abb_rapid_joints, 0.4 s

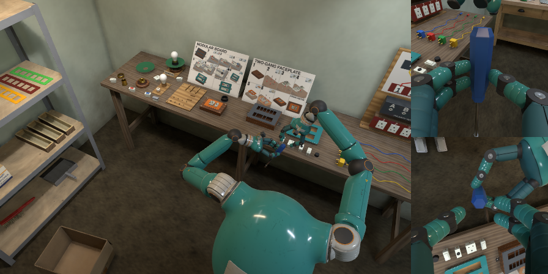R joints 112 24 -50 71 103 -100 -11, 453 111 1122, -16 32 -93, 7 95 31, 36, tips 0 -27 145, 12 26 146, -12 26 146. L joints 28 53 6 128 96 -61 66, 437 145 1043, 38 -86 -34, -92 -40 0, 20, tips 0 19 145, 12 -18 146, -12 -18 146. Torso joints 450. Base. Camera -560 -48 2171, 58 36 -73, 52 -85 0
T_ROB_R: MoveAbsJ [111.9,24.2,-49.7,70.7,103.3,-99.7,-11.4], vmax, fine, tool0;
T_ROB_R: g_MoveTo 35.5;
T_ROB_R: Set_thumb [0.0,-26.6,145.3];
T_ROB_R: Set_index [11.5,26.0,146.2];
T_ROB_R: Set_middle [-11.5,26.1,146.4];
T_ROB_L: MoveAbsJ [28.3,52.9,6.2,128.1,95.7,-60.6,66.3], vmax, fine, tool0;
T_ROB_L: g_MoveTo 19.7;
T_ROB_L: Set_thumb [0.0,18.8,144.9];
T_ROB_L: Set_index [11.5,-18.0,146.0];
T_ROB_L: Set_middle [-11.5,-17.9,145.7];
Set_torso [449.7];
Set_base [0.0,0.0,0.0];

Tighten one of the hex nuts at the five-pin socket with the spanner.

T_ROB_R: MoveAbsJ [107.5,23.3,-51.3,76.1,99.9,-95.4,-9.3], vmax, fine, tool0;
T_ROB_R: Set_thumb [0.0,-26.1,145.2];
T_ROB_R: Set_index [11.5,25.7,146.3];
T_ROB_R: Set_middle [-11.5,25.7,146.2];
T_ROB_L: MoveAbsJ [28.5,53.0,6.3,128.2,95.8,-60.6,66.5], vmax, fine, tool0;
T_ROB_L: g_MoveTo 5.1;
T_ROB_L: Set_thumb [0.0,-1.2,136.4];
T_ROB_L: Set_index [11.5,-1.6,139.5];
T_ROB_L: Set_middle [-11.5,-1.7,139.2];
Set_base [-0.1,0.2,0.0];
